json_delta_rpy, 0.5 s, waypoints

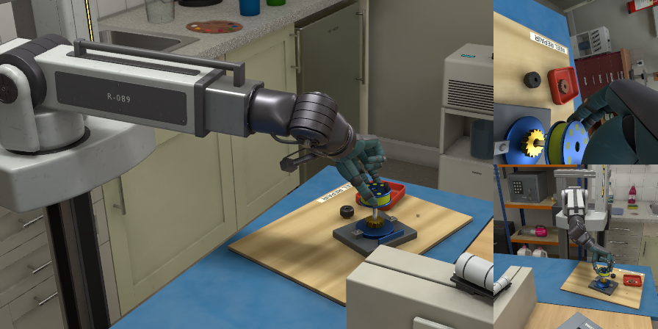R 585 293 105, 46 24 -86, -49 87 -1, 46, tips 15 15 122, 24 75 123, 6 78 123, -8 28 64, -17 31 56. Camera 1248 -819 751, -59 69 -41, 77 63 -6

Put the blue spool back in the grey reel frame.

{"arm": {"position": {"x": -0.3, "y": 0.4, "z": -20.6}, "rotation": {"roll": -0.8, "pitch": 1.6, "yaw": 0.0}, "grip": 0.33, "thumb": {"thumb_x": 0.9, "thumb_y": 16.9, "thumb_z": -3.1}, "index": {"index_x": -1.7, "index_y": -8.9, "index_z": -1.0}, "middle": {"middle_x": -0.4, "middle_y": -10.0, "middle_z": -2.1}, "ring": {"ring_x": -0.1, "ring_y": 0.1, "ring_z": -1.6}, "little": {"little_x": 0.5, "little_y": -0.2, "little_z": 1.5}}}
